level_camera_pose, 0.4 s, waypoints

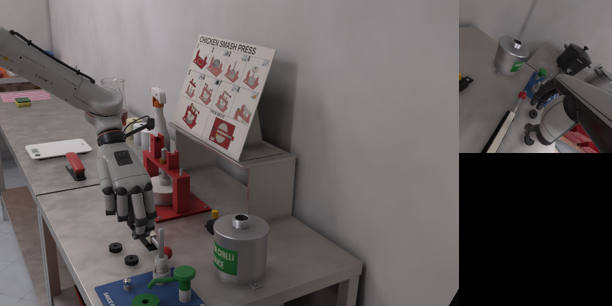R -205 534 1021, 0 100 2, 51 1 -86, 48, tips 21 30 176, 33 98 178, 9 99 177, -14 57 93, -30 55 84. Base. Camera 615, 1 33 95, 100 -2 0
R449633505500600502551501414048t500500500i500500500m500500500r500500500l500500500 B500500500

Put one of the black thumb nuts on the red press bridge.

R447642494501600501551500414046t500502501i500502500m500501500r500499501l500501501
